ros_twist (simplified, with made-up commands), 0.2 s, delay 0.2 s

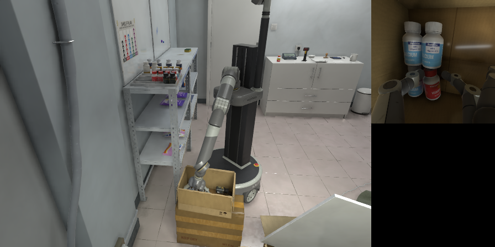R 615 234 422, 12 -16 -98, -62 76 -20, 40, tips 0 -33 175, 30 125 157, 0 31 178, -30 124 157. Base. Camera 1325 1140 1577, -53 -72 -46, -80 60 -3

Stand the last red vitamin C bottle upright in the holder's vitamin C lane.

twist: {linear: {x: -0.011, y: 0.010, z: -0.025}, angular: {x: 0.00, y: 0.00, z: 0.00}}
gripper: {position: 0.041}
thumb: {thumb_x: 0.000, thumb_y: 0.000, thumb_z: 0.000}
index: {index_x: 0.000, index_y: 0.000, index_z: 0.000}
middle: {middle_x: 0.000, middle_y: 0.000, middle_z: 0.000}
ring: {ring_x: 0.000, ring_y: 0.000, ring_z: 0.000}
cmd_vel: {linear: {x: 0.000, y: 0.000}, angular: {z: 0.00}}
